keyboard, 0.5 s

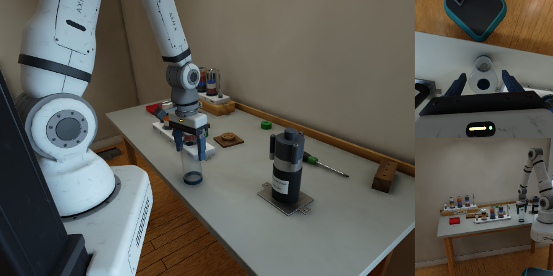R -73 364 668, -1 100 0, -75 0 66, 82. Base. Camera 465, -3 44 90, 100 6 0

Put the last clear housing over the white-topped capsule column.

> x30
